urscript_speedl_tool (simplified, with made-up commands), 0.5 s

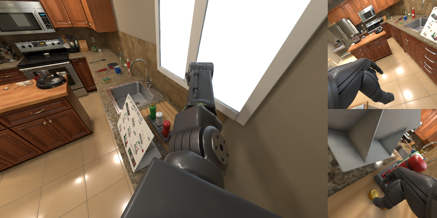R 61 647 401, 0 100 0, -76 0 65, 21, tips 12 16 104, 13 63 106, 5 36 62, -9 34 55, -18 33 50. L -486 367 -240, 18 97 18, 71 0 -71, 37, tips 12 -5 104, 13 -73 106, 5 -37 62, -9 -34 55, -18 -33 50. Base. Head -65 42. Camera 1620, 0 67 75, 100 0 0

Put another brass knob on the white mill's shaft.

right: speedl(in_tool([-0.003, 0.000, 0.068, 0.00, 0.00, 0.00]), a=5)
right: rq_move(189)
right: set_thumb([0.000, 0.000, 0.000])
right: set_index([0.000, 0.000, 0.000])
right: set_middle([0.000, 0.000, 0.000])
right: set_ring([0.000, 0.000, 0.000])
right: set_little([0.000, 0.000, 0.000])
left: speedl(in_tool([0.001, 0.000, 0.000, 0.00, 0.00, 0.00]), a=5)
left: rq_move(138)
left: set_thumb([0.000, 0.000, 0.000])
left: set_index([0.000, 0.000, 0.000])
left: set_middle([0.000, 0.000, 0.000])
left: set_ring([0.000, 0.000, 0.000])
left: set_little([0.000, 0.000, 0.000])
set_base([0.000, 0.000, 0.000])
set_head([0.00, 0.00])
